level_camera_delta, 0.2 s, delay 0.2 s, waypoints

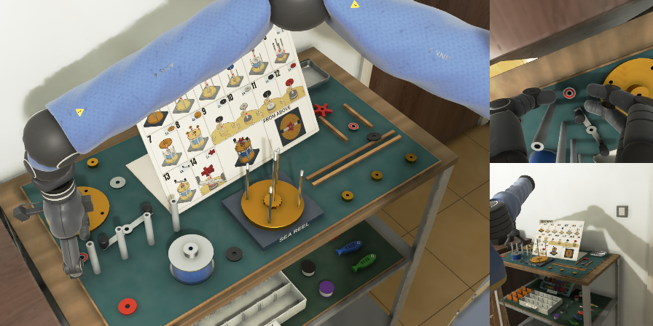R -317 1006 727, 0 100 1, -20 -1 98, 46, tips 0 -35 158, 15 33 160, -15 33 161. Base. Camera 1039, 1 72 69, 100 -1 0

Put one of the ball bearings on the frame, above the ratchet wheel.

R501501501500500500498t500502500i500498500m500497499 B500500500
